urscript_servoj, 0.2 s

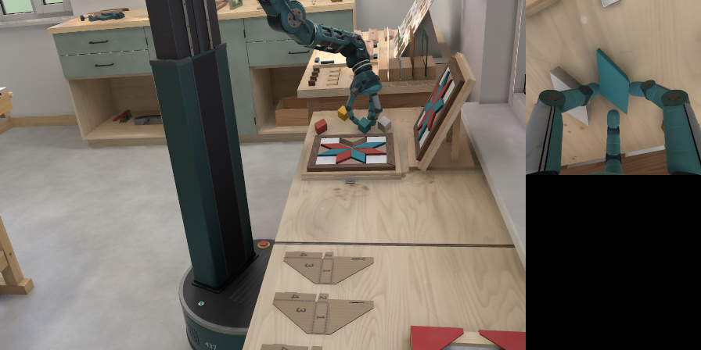R joints -65 21 48 -42 -75 -74, 308 317 28, 0 0 -100, -89 46 0, 43, tips 0 -29 153, 27 16 152, -25 14 152. Torso joints 798. Base. Camera 964 -1175 635, -53 73 -43, 83 55 -11
servoj([-1.1293, 0.3659, 0.8303, -0.7277, -1.3092, -1.2925])
rq_move(181)
set_thumb([0.000, -0.029, 0.153])
set_index([0.027, 0.016, 0.152])
set_middle([-0.025, 0.014, 0.152])
set_torso([0.798])
set_base([0.000, 0.000, 0.0000])

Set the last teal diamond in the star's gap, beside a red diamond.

rq_move(216)
set_thumb([0.000, -0.022, 0.150])
set_index([0.019, 0.011, 0.150])
set_middle([-0.018, 0.011, 0.149])
set_base([0.000, 0.000, -0.0001])
